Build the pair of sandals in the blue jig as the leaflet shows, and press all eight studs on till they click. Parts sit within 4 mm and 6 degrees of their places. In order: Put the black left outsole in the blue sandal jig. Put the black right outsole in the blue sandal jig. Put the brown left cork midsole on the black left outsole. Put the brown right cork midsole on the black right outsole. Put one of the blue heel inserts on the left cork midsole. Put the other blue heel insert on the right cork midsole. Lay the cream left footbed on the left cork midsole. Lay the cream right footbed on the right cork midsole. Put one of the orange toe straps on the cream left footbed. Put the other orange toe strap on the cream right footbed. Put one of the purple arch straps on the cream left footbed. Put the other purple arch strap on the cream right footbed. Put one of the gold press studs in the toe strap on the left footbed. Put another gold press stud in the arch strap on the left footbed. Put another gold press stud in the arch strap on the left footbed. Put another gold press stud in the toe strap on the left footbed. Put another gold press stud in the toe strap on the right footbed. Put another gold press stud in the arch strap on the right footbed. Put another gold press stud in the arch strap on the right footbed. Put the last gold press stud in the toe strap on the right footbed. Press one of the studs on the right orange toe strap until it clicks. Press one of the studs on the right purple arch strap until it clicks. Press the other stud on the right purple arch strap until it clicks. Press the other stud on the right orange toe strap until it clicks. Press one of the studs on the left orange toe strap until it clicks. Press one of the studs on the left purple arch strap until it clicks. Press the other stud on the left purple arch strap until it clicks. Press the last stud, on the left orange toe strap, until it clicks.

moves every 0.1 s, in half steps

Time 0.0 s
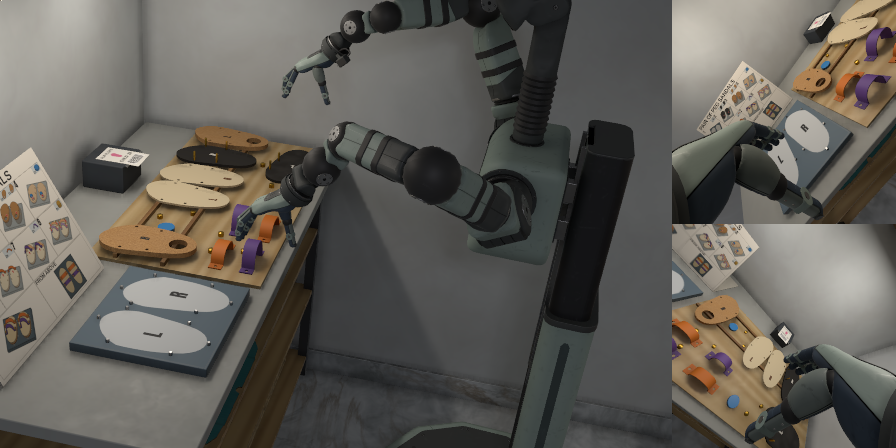C528 R501672728500600500403500526081t513490603i518589604m503590605r489590602e594613735 L488705620500600500597500475081t513510603i518411604m503411605r489410602e554638563

R502498502 L502498502
R502494502 L502494502
R504482501e496484499 L502480502e498482502
R504466501e496466501 L502464502e498466502
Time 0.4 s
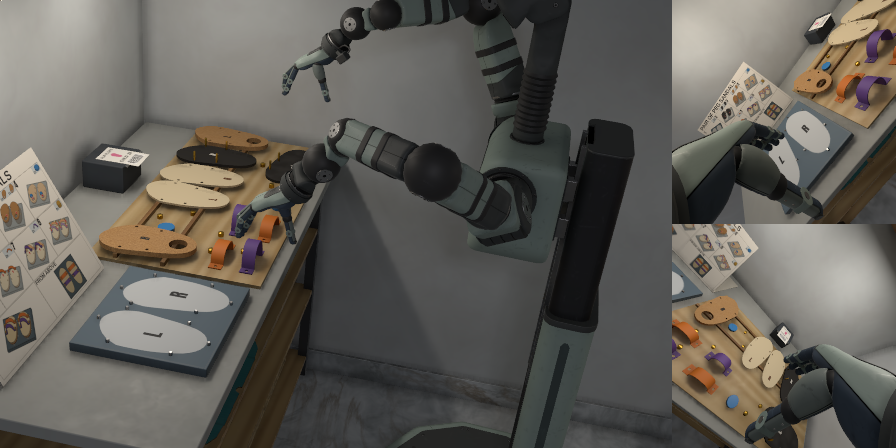C528 R501670728500600500403500526081t513490603i518589604m503590605r489590602e594612735 L488702620500600500597500475081t513510603i518411604m503411605r489410602e554636563

R504452501e498456498 L504450501e498454502
R504448501e497458497 L504448501e500454502
R502450502e495460497 L502450500e498456502
R502458500e496460499 L502456500e497458503
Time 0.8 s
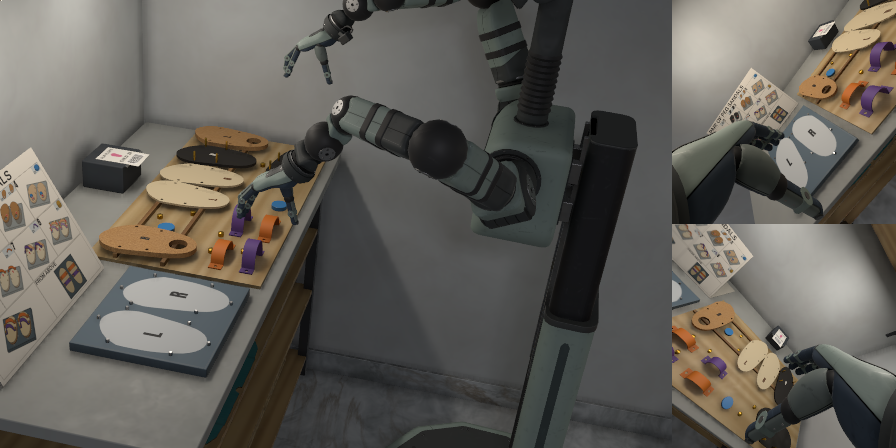C528 R501659728500600500404500526081t513490603i518589604m503590605r489590602e594603735 L488691620500600500597500475081t513510603i518411604m503411605r489410602e555627563

R502458500e496460499 L502456502e497458503
R502458502e496460499 L502458502e497458503
R502466502e495462503 L502466502e494462501
Re493474504 Le494476501
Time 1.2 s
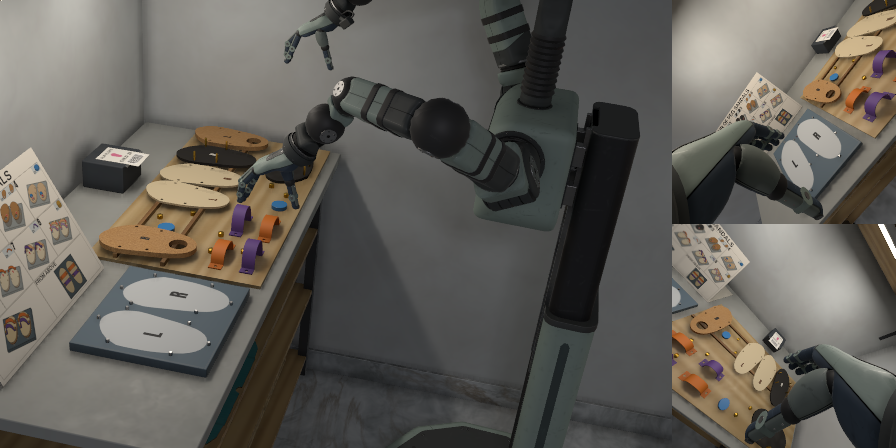C528 R501651728500600500403500526081t513490603i518589604m503590605r489590602e594594735 L488683620500600500597500474081t513510603i518411604m503411605r489410602e554618563

R502496502
hold
hold
hold
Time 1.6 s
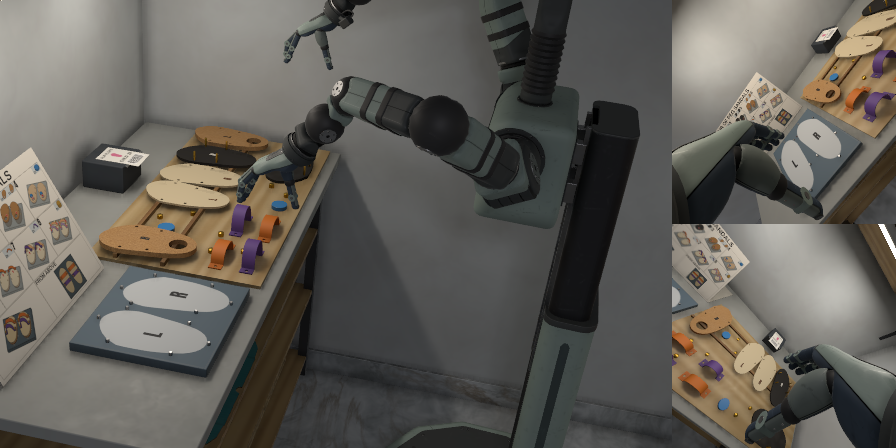C528 R501652728500600500403500526081t513490603i518589604m503590605r489590602e594592735 L488684620500600500597500475081t513510603i518411604m503411605r489410602e554617563

hold
L504496501 B505498502
B516494507
R499502504 B529489513
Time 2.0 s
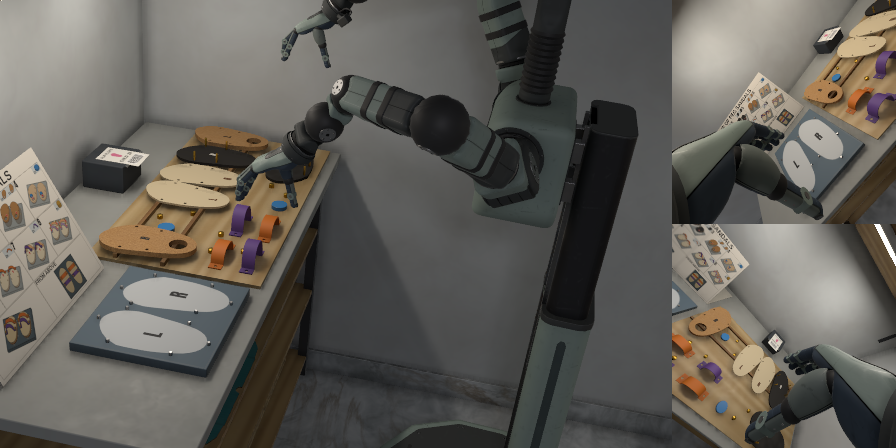C528 R498650728500600500403500525081t513490603i518589604m503590605r489590602e591593737 L486683620499600501597501476081t513510603i518411604m503411605r489410602e552617564

B538485518
B543484520
B542484519
B535487515
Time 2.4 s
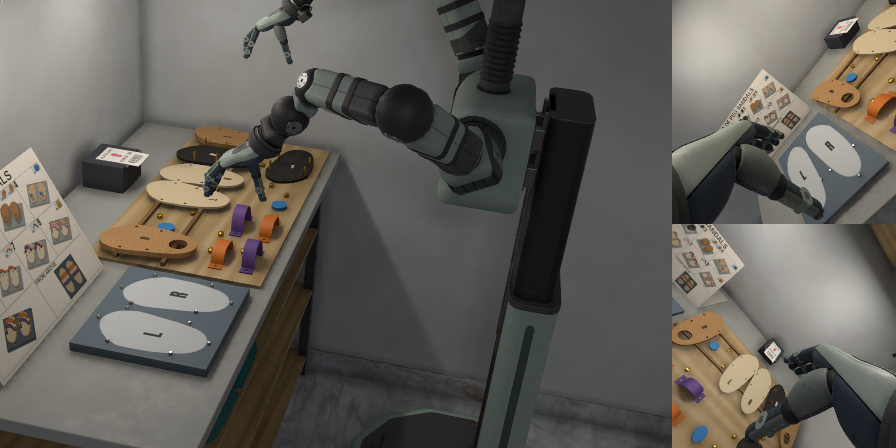C528 R475653733501600499402501519081t513490603i518589604m503590605r489590602e571593745 L470684625500600500598500481081t513510603i518411604m503411605r489410602e542617571

B524491511
B511496505
hold
hold
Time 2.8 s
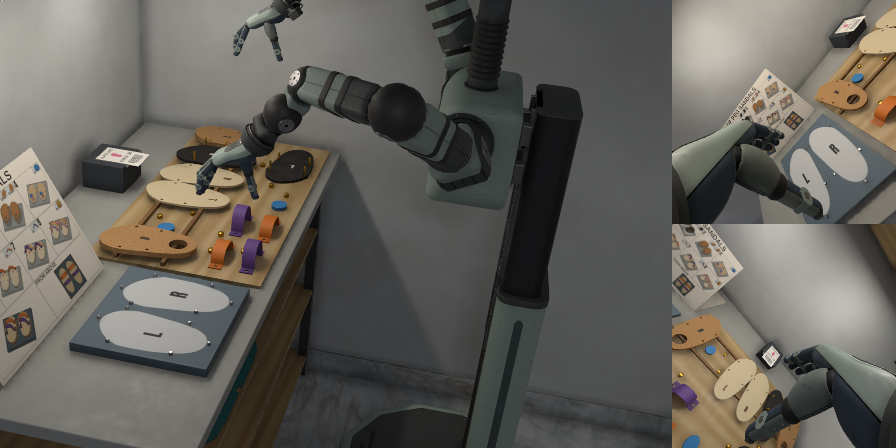C528 R472652733500600500402500518081t513490603i518589604m503590605r489590602e565592749 L468684625500600500598500483081t513510603i518411604m503411605r489410602e539617573

hold
hold
hold
hold
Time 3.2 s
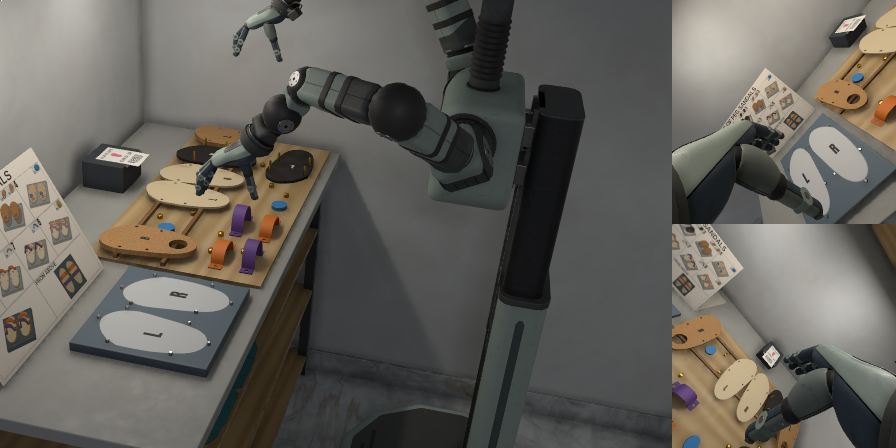C528 R472652733501600500402501518081t513490603i518589604m503590605r489590602e564593748 L468684625500600500598500483081t513510603i518411604m503411605r489410602e539617573

hold
hold
hold
hold
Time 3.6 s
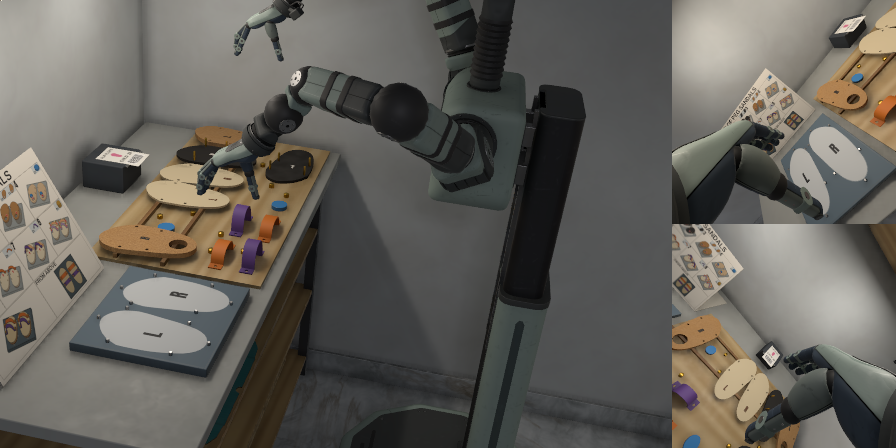C528 R472651733500600500402500518081t513490603i518589604m503590605r489590602e564592748 L469684624500600500598500483081t513510603i518411604m503411605r489410602e539617573

Rt500498499i500503498m500501499
Rt500491496i500510495m500507497r500504498
Rt500485491i500515491m500511494r500511494
Rt499482488i500518487m500517489r500514491
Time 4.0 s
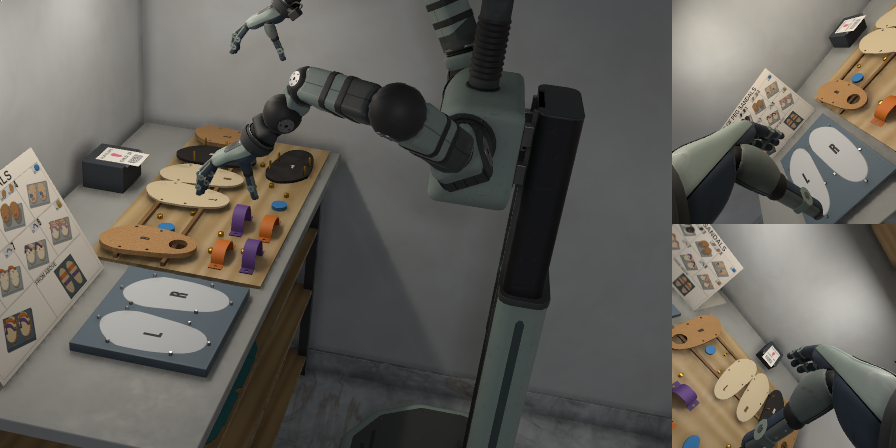C528 R472652733500600500402500518081t513479598i518600598m503597601r489596599e564592748 L468684625500600500598500483081t513510603i518411604m503411605r489410602e539617573

Rt499487490m500512491r500514490
Rt500493493i500508493m500509492
Rt501497496m500506495r500508494
Ri500501499m500504497r500505496
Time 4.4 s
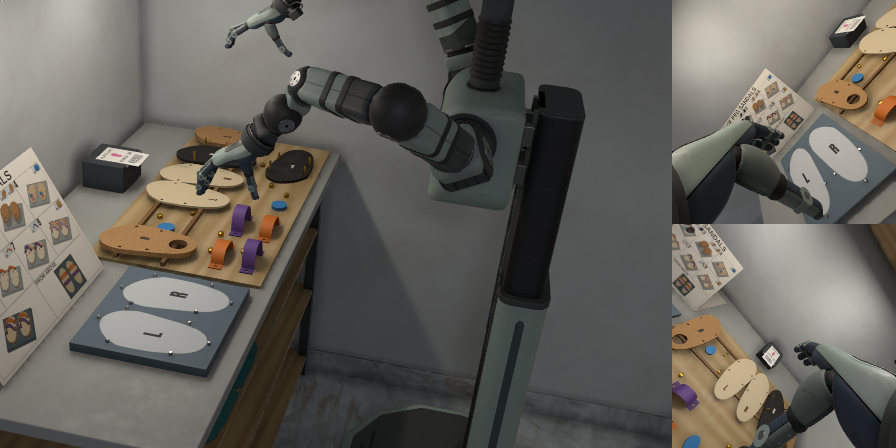C528 R472652733500600500402500518081t513469589i518610590m503609592r489609590e564592748 L468684625500600500598500483081t513510603i518411604m503411605r489410602e539617573

hold
Le504480514
Le514458526
L504498501e517448538
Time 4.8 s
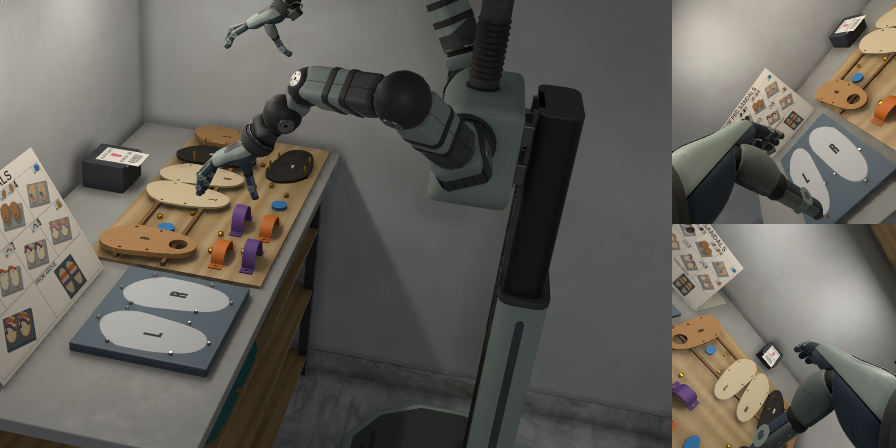C528 R472652733500600500402500518081t513469589i518610590m503611591r489611588e564592748 L468684625500600500598500483081t513510603i518411604m503411605r489410602e540612576

Le516448544
Le514448549
Le513450555
Le512454561
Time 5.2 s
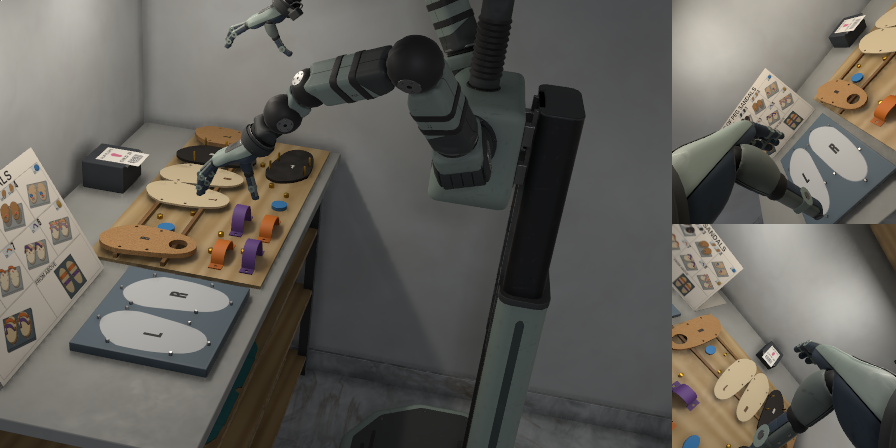C528 R472651733500600500402500518081t513469589i518610590m503611591r489611588e564592748 L468684625500600500598500482081t513510603i518411604m503411605r489410602e544601586

Le510458565
L502498500e507462570
Le503468572
Le500474575
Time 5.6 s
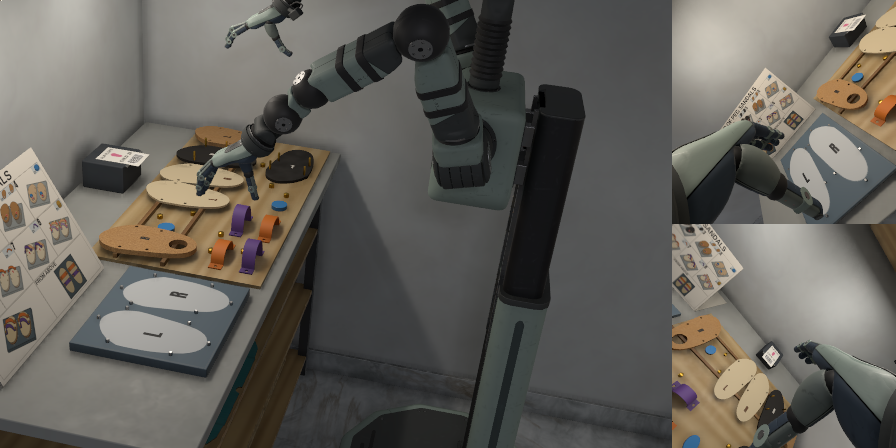C528 R472652733500600500402500518081t513469589i518610590m503611591r489611588e564592748 L468684625499600500598501482081t513510603i518411604m503411605r489410602e547593600

Le498480579
L504500499500498498500e494486581
Le492492580
Le488498580
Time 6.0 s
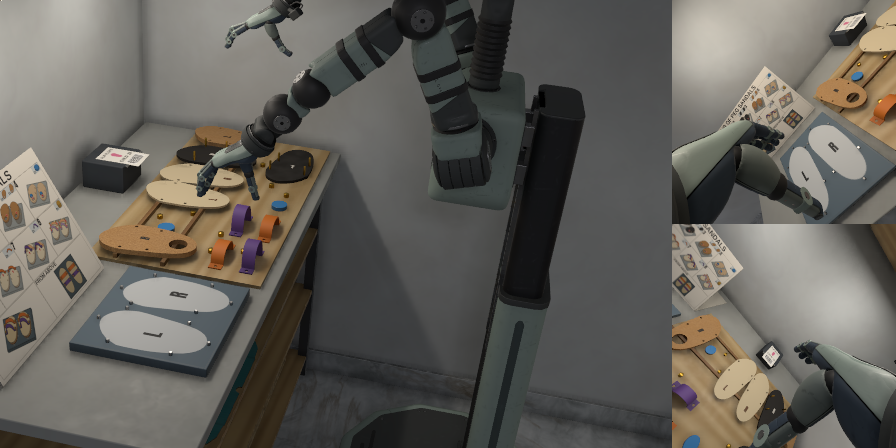C528 R472652733500600500402500518081t513469589i518610590m503611591r489611588e564592748 L468684625500600500599500483081t513510603i518411604m503411605r489410602e547589617

Le486506580
Le484512579
R506502511t500503503i500497503m500496503r500496503 L513498488e488512560
R512506531t500502502i500499501m500499500 L530498468e501502520
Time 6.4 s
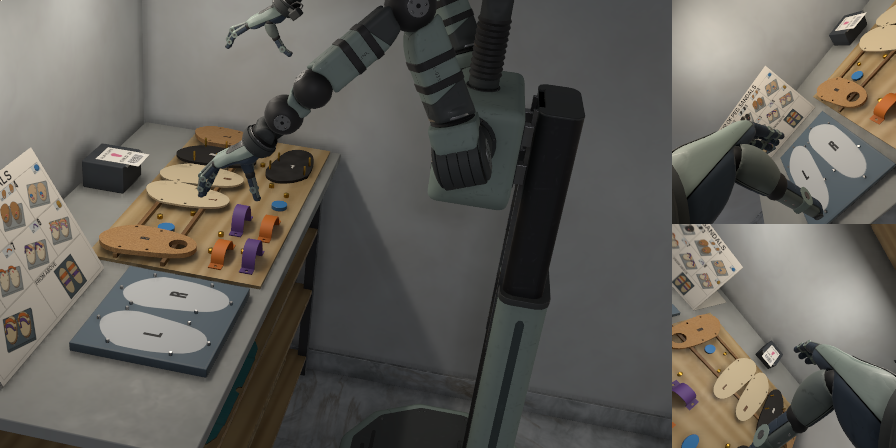C528 R472652735500600500402500518081t513470590i518609591m503609592r489609589e565593749 L470684623500600500598500483081t513510603i518411604m503411605r489410602e545590633

R521528552498498500500t500509506i500495503m500497501r500496503 L551496445e515490478
R529562571t500501502i500498502m500498502 L569494425e523486463
R531588581496498502500t500502502i500497502m500499501 L578494415e517490474
R529600585496498502500t500508505i500494504m500496502 L578494415e516492468
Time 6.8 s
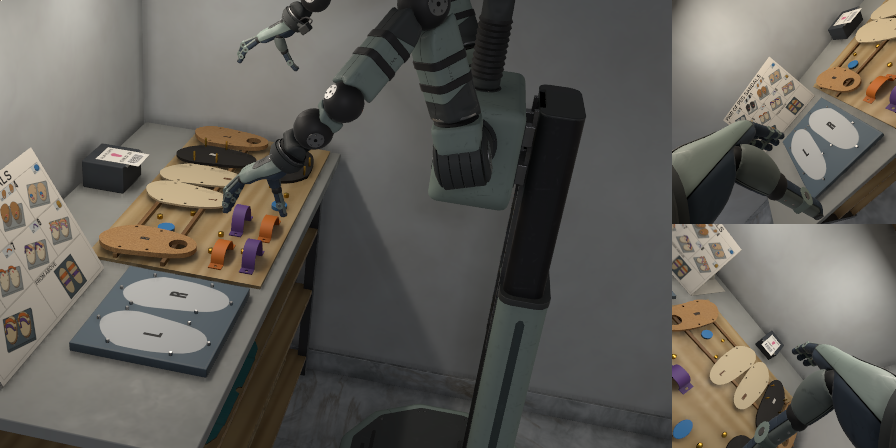C528 R478666750499600498401500517081t513474593i518606593m503607593r489607591e568596762 L484683606500600500599500483081t513510603i518411604m503411605r489410602e549588628

R527604583498498500500t500499499i500500501m500499501 L576496416502500500500e508496469
R526606579498498500500t500502501i500498501m500499501 L576496414e489504477
R526606575498496500500t500495497i500503498m500501500 L570496418e478510483
R526606575498496500500 L561496430e475510479
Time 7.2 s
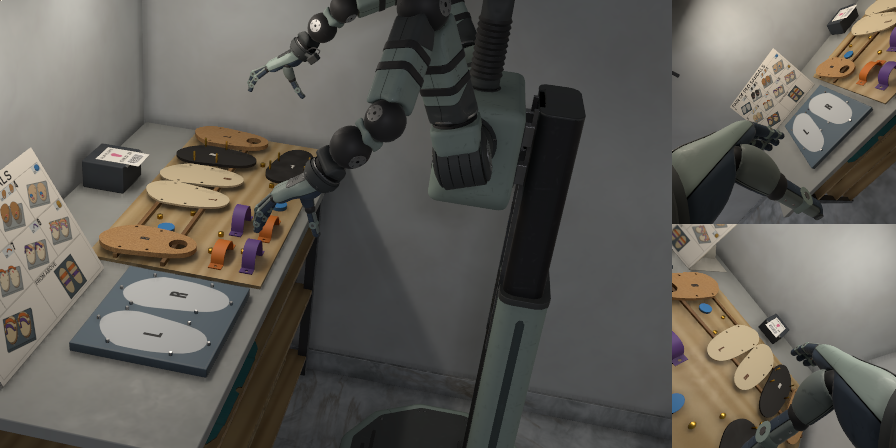C528 R483687765500600496401500515081t513476594i518604595m503606594r489607591e570607777 L498682591500600500598500483081t513510603i518411604m503411605r489410602e549588623

R526606575498498500500 L544496452e481508480
R526608575496500502500 L521498477e489504491
R524610574496498502500
R523612572
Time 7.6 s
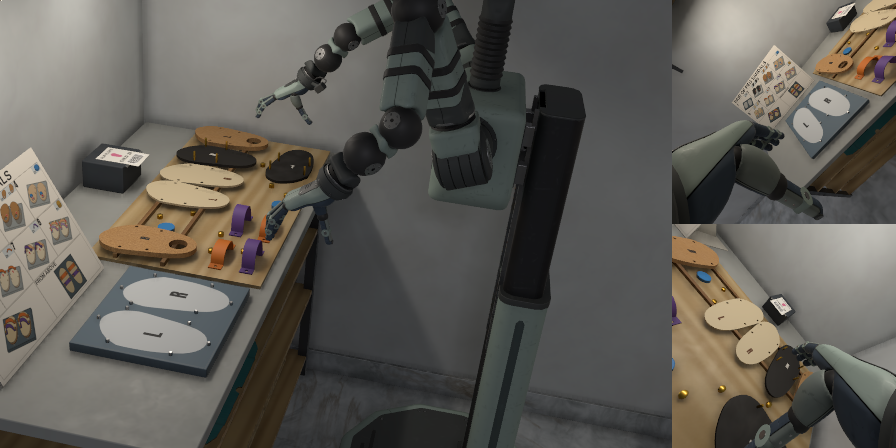C528 R488714783499600494401500513081t513473593i518606593m503606594r489607591e571622789 L504682585500600500599500483081t513510603i518411604m503411605r489410602e547589620

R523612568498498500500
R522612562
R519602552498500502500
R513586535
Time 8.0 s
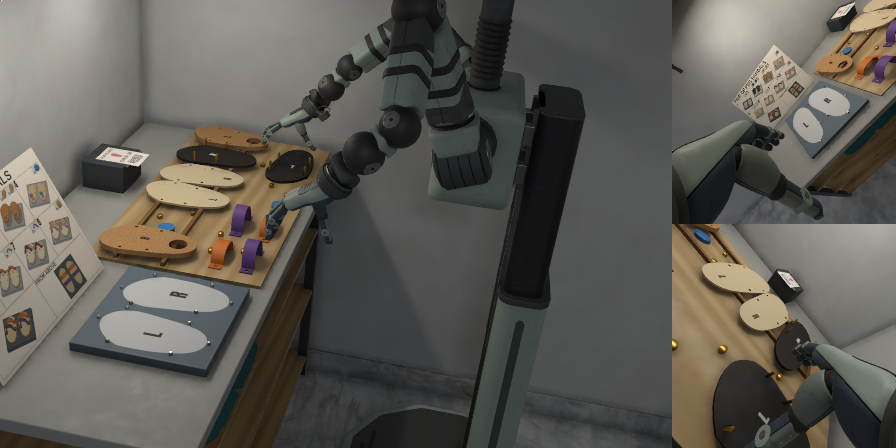C528 R493737796499600493401500513081t513473593i518606593m503606594r489607591e568637794 L504682585500600500599500483081t513510603i518411604m503411605r489410602e547589620

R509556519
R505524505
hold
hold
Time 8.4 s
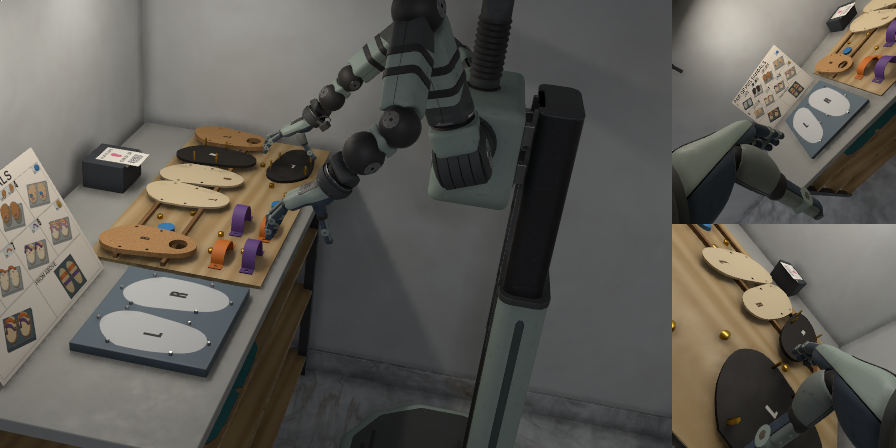C528 R493743798499600493401500513081t513473593i518606593m503606594r489607591e566642795 L504682585500600500599500483081t513510603i518411604m503411605r489410602e547589620

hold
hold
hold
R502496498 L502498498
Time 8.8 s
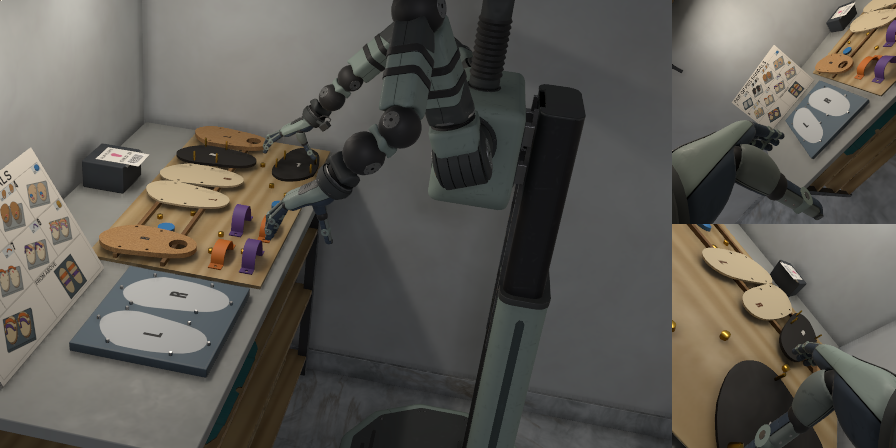C528 R493742798499600493401499513081t513473593i518606593m503606594r489607591e566642795 L504682585500600500599500483081t513510603i518411604m503411605r489410602e547589620

hold
hold
hold
R516488514502500500500t500498498i500502498m500502498r500502499
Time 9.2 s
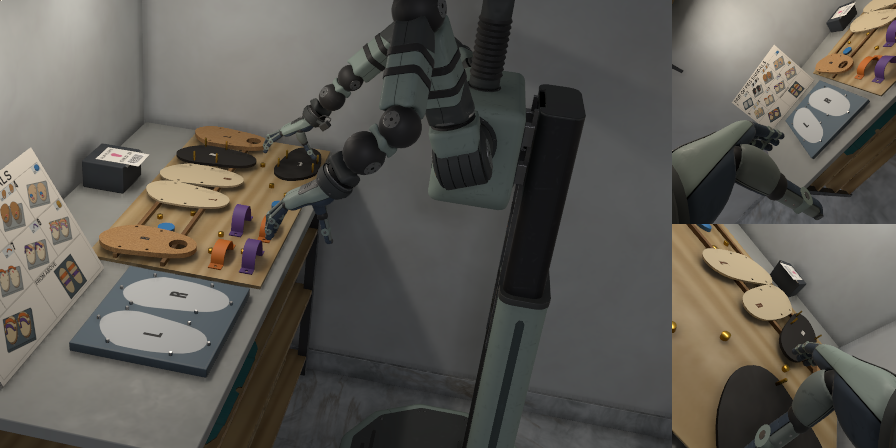C528 R493742798499600493401499513081t513473593i518606593m503606594r489607591e567642795 L504682585500600500599500483081t513510603i518411604m503411605r489410602e547589620

R530480532502502500500
R539492539502504500500i500502499m500502499e538504515
R539510537504504499500r500501499
R525512525
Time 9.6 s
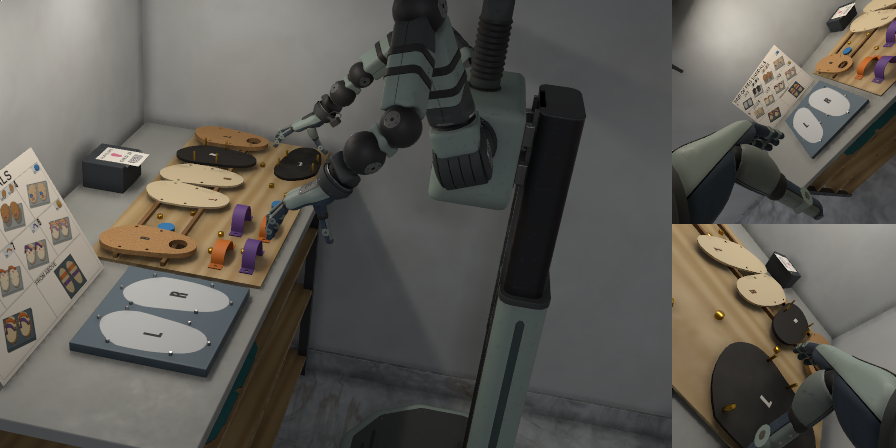C528 R501741805499600495401500515081t513471591i518608592m503609593r489609590e574642797 L504681585500600500599500483081t513510603i518411604m503411605r489410602e547589620

hold
hold
L501500496
hold
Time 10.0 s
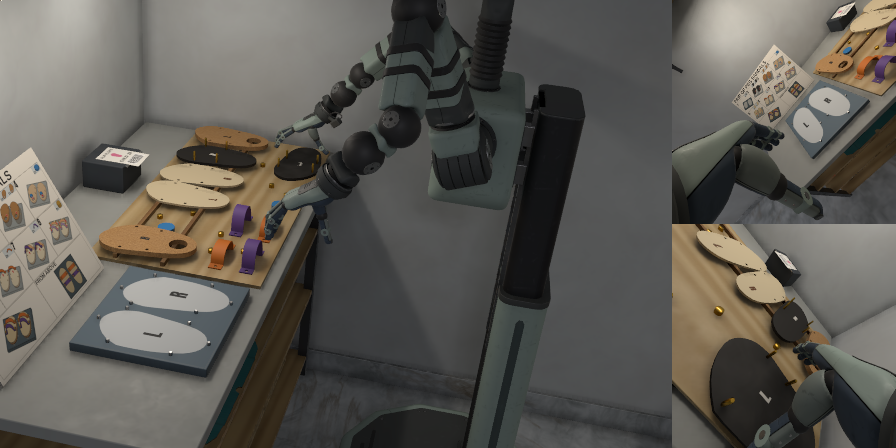C528 R501742807499600496401500515081t513471591i518608592m503609593r489609590e575642798 L503682585501600500599499483081t513510603i518411604m503411605r489410602e547589620

hold
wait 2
R502498498
hold
hold
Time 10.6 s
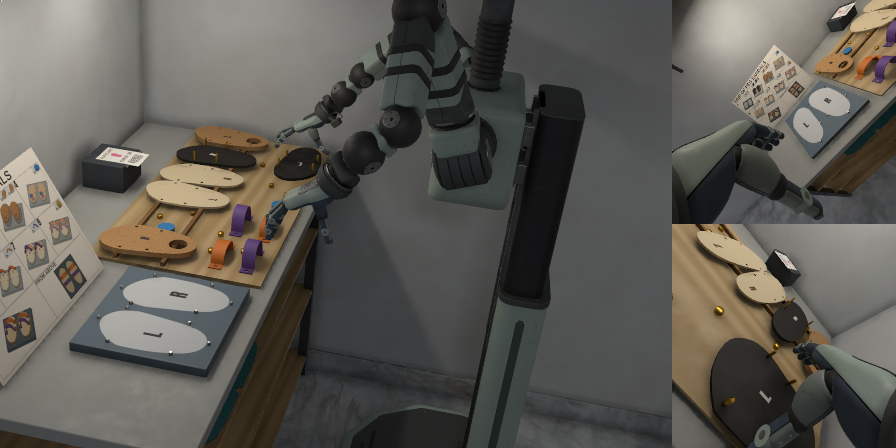C528 R501742807499600496401500515081t513471591i518608592m503609593r489609590e575642798 L504681585500600500599500483081t513510603i518411604m503411605r489410602e547589620

R502518498
R502538498500502498500
R502544500
R500538498
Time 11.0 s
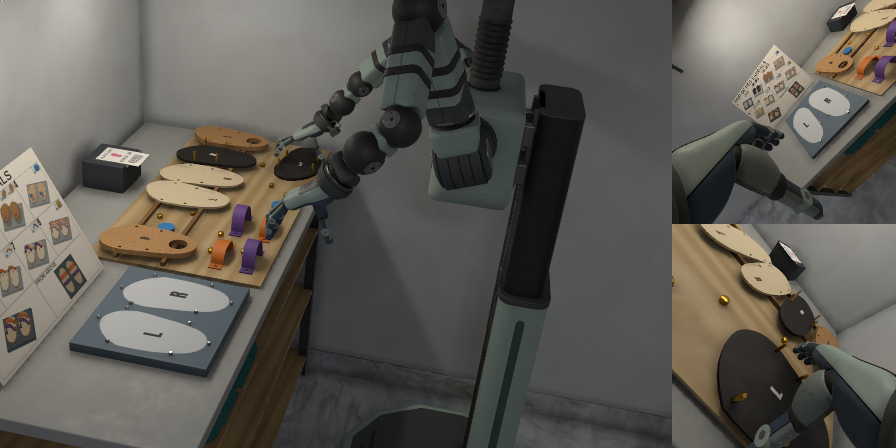C528 R501750807500600495401501516081t513471591i518608592m503609593r489609590e571646797 L504681585500600500599500483081t513510603i518411604m503411605r489410602e547589620

R502528498
R502518498500500502500
R502508498
R502502500
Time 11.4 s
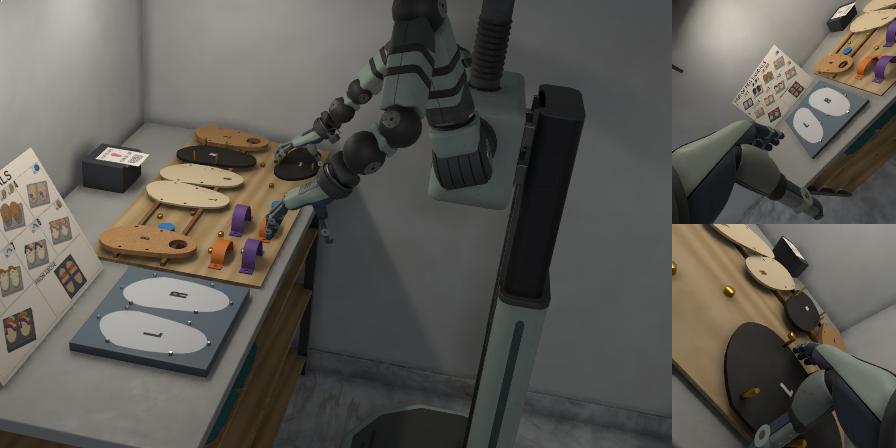C528 R502754807499600495401500516081t513471591i518608592m503609593r489609590e569649797 L504681585500600500599500483081t513510603i518411604m503411605r489410602e547589620

hold
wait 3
Rt500503503i500495504m500496503r500496503
Rt500504504i500493505m500495504r500495504
R502498498t500504504m500495504r500495504
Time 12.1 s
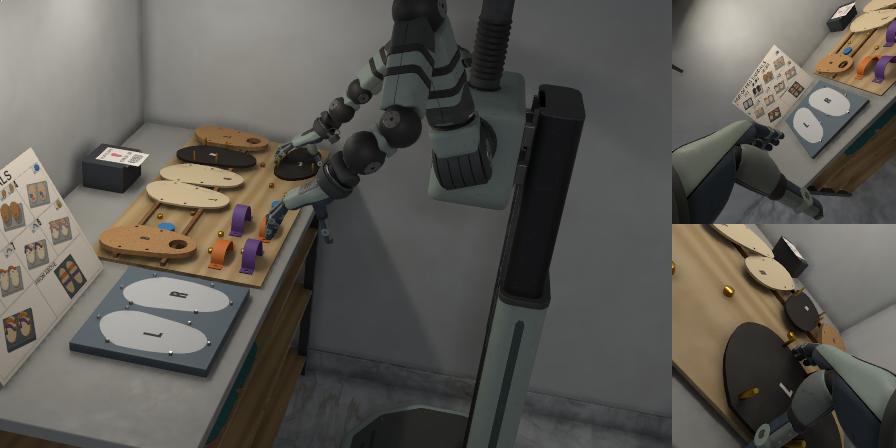C528 R501753807499600495401500516081t513473593i518605594m503606595r489606592e569649797 L504681585500600500599500483081t513510603i518411604m503411605r489410602e547589620

Rt500503502i500499500m500495504r500495504
Rm500495504r500495504
Rt500502501m500494504r500495504
Rt500502502m500499500r500494504
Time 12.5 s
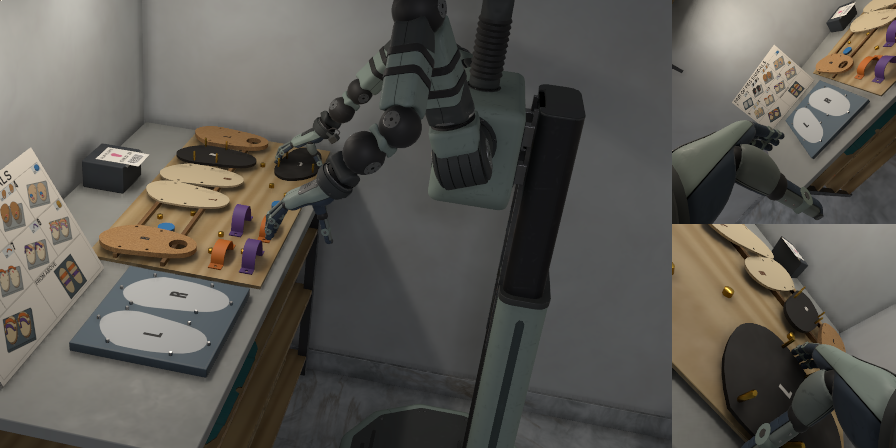C528 R501753807499600495401500516081t513476595i518605594m503603599r489601596e569649797 L504681585500600500599500483081t513510603i518411604m503411605r489410602e547589620

Rt500503502r500493504
Rt500503502r500498500
Rt500503502
Rt500503502
Rr500499500
Rt500503501m500498500r501500500
Rt500505502i500497502m500496501r500499501
Rt500510504i500494504m500495502r500498501
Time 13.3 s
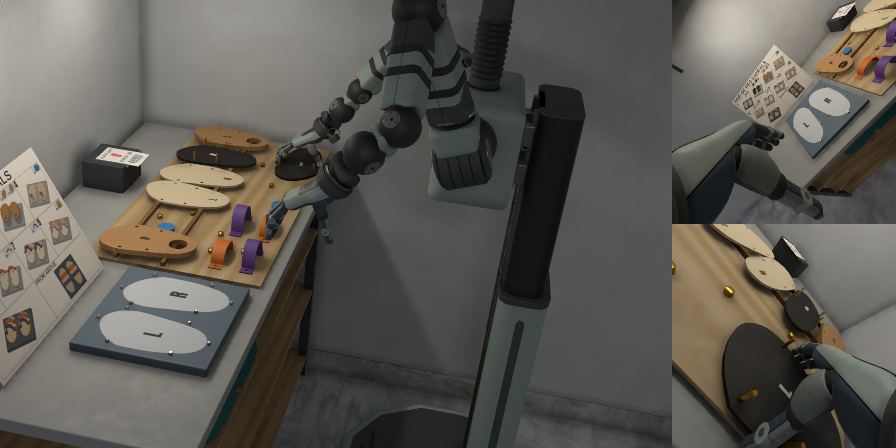C528 R501753807499600495401500516081t513481599i518604595m503602598r489600597e569649797 L504681585500600500599500483081t513510603i518411604m503411605r489410602e547589620

Rt500512504i500493504m500494502r500497501
Rr500496502
hold
Rm500494502r500497501
R502496500r500496501
R502494500
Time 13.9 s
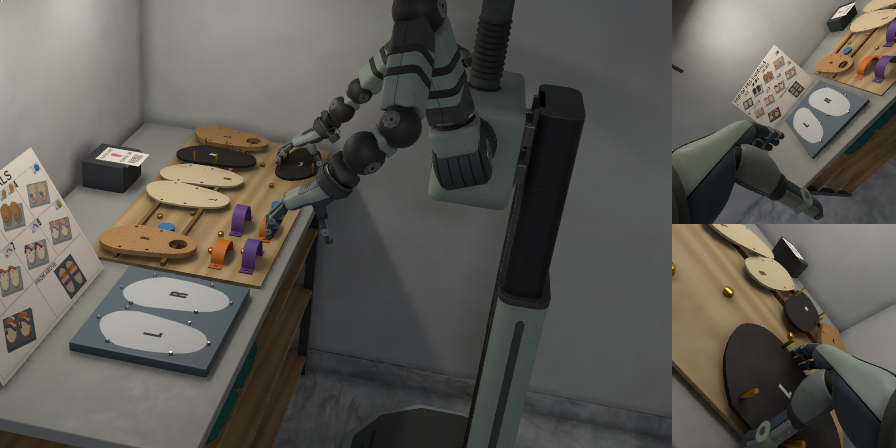C528 R501753807499600495401500516081t513484599i518602596m503600599r489598597e569649797 L504681585500600500599500483081t513510603i518411604m503411605r489410602e547589620

R502490498
R502486498
R502482498t499509503i500495502r500499501
R503472496m501495502
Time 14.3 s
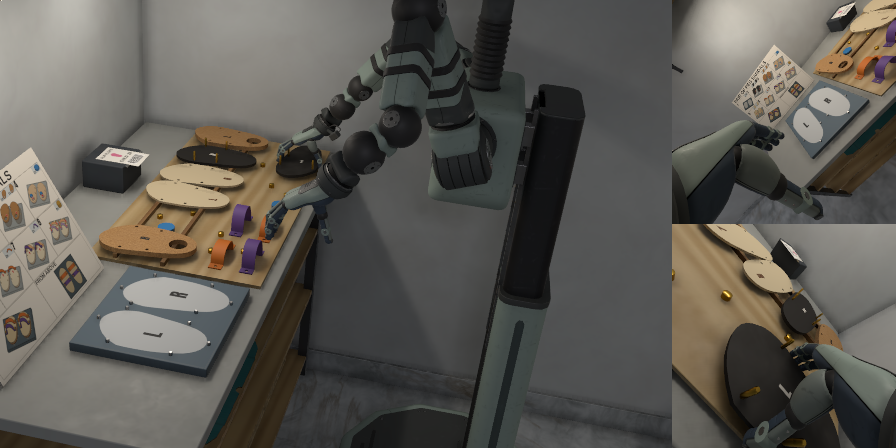C528 R502751807499600495401500516081t513485600i518601596m503599599r489597598e570648797 L504681585500600500599500483081t513510603i518411604m503411605r489410602e547589620

R507454491r500499501
R518440471r500497501
R535434443i500496502e562458508
R550436419t501509503m500495501r500499501
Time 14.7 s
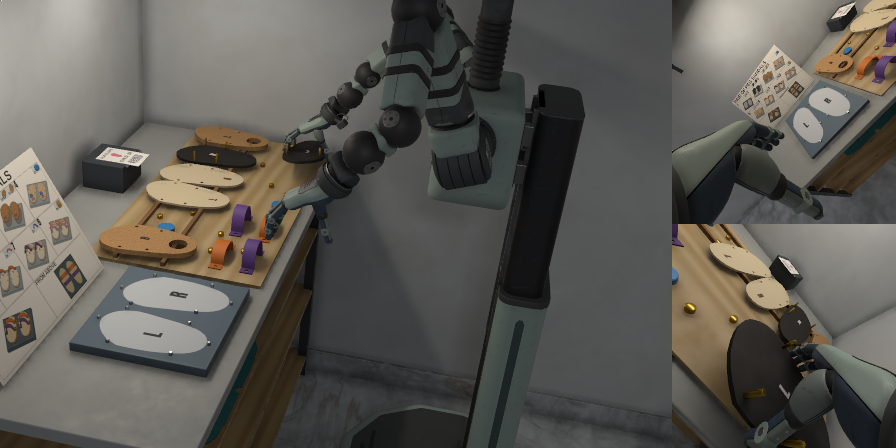C528 R506739798499600495401500516081t512486600i518600596m504598600r489596598e579640798 L504681585501600500599500483081t513510603i518411604m503411605r489410602e547589620

R558446406i500496502
R553468412
R540496432i500495502r500498501
R525508458t499509502
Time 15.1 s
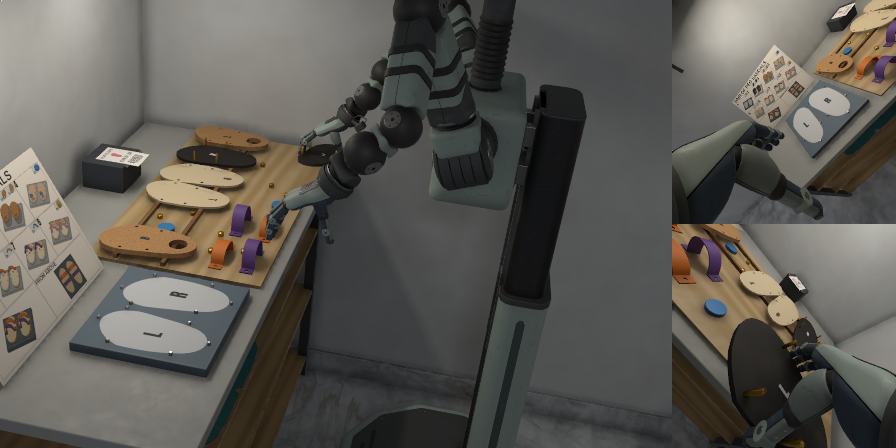C528 R516734782499600495401500516081t513486601i518600597m504598600r489596599e588635799 L504681584500600500599500483081t513510603i518411604m503411605r489410602e547589620

R512506482r500498501
Rr500498501
hold
hold
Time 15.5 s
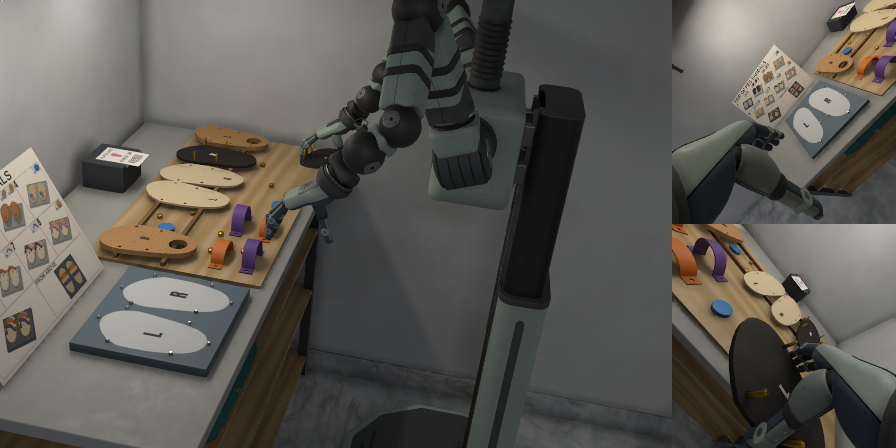C528 R517735781499600495401500516081t513486600i518600597m504598600r489595600e589636799 L504681585501600500599500483081t513510603i518411604m503411605r489410602e547589620

B501502501
B505507506
B510515513
L497504492 B515523520
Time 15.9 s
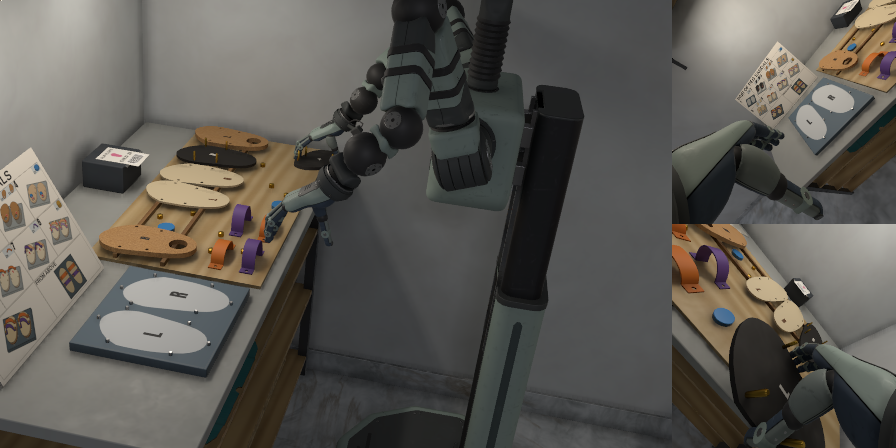C528 R513735778499600495401500514081t512487600i518599597m504597600r489595600e584636796 L504681581500600500599500485081t513510603i518411604m503411605r489410602e545589616

B520531526
B525539532
B528545536
Rt500509503m499496501r501497501 B530549540
